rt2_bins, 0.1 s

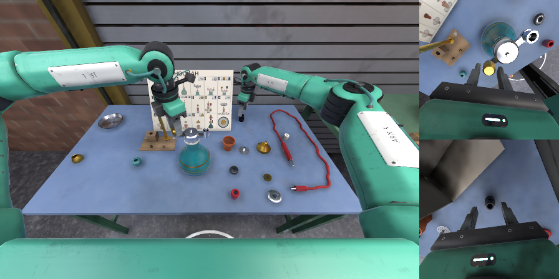R 772 -183 68, 0 1 -100, 86 -50 0, 55. L 480 117 213, 0 0 -100, -79 -62 0, 39. Base. Head 0 48. Camera 135 0 543, 67 0 -75, 0 -100 0

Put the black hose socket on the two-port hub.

0 128 128 128 128 128 128 127 128 128 128 128 129 105 255 128 128 128 128 128
